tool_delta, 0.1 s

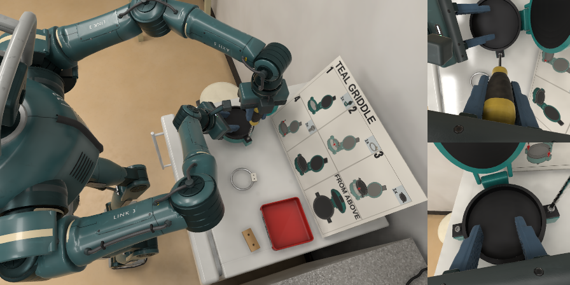R 88 834 478, 62 69 38, 52 0 -85, 46. L 142 690 417, 0 100 -1, 99 0 15, 29. Base. Camera 1743, 4 90 43, 100 -4 0

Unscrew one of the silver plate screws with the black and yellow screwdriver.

R491501507500497500500 L502497501500500560472 B500500500
